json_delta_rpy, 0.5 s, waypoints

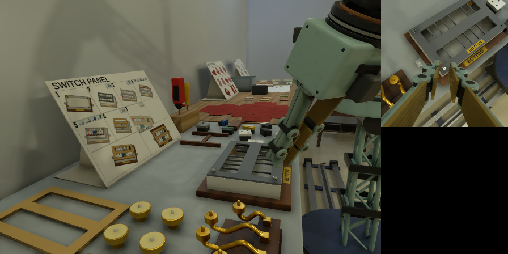R 303 670 120, 36 -35 -87, -70 -72 0, 19. Base. Camera 291 1153 304, 37 -89 -26, -93 -38 -5

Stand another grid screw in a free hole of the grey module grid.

{"arm": {"position": {"x": -0.1, "y": 0.2, "z": -0.2}, "rotation": {"roll": -0.3, "pitch": 0.2, "yaw": 0.1}}, "base": {"forward": -0.1, "left": -14.2, "turn_left": 0.0}}
